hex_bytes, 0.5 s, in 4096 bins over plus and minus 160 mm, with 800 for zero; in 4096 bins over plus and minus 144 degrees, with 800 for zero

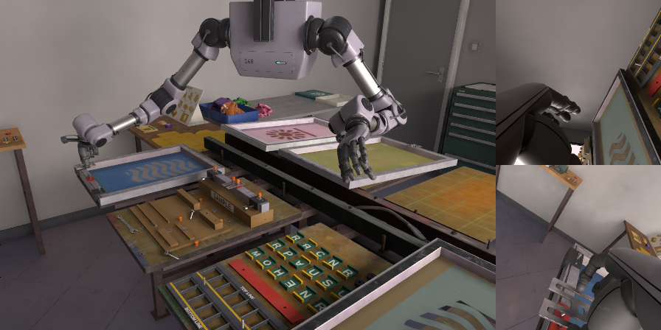R -660 577 1468, -1 100 0, -44 0 90, 26, tips 15 19 109, 23 75 110, 5 45 63, -12 43 56, -28 40 51. L 286 386 904, 29 74 -61, 71 26 65, 96, tips 15 12 123, 26 -105 124, 5 -106 125, -16 -106 122, -40 -102 103. Base. Camera 668, 0 36 93, 100 0 0

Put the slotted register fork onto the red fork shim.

7F17FA8A0803801804E34800800800800800800800800800800800800800800800800800800800800800000800800800800800800800800800800800800800800800800800800
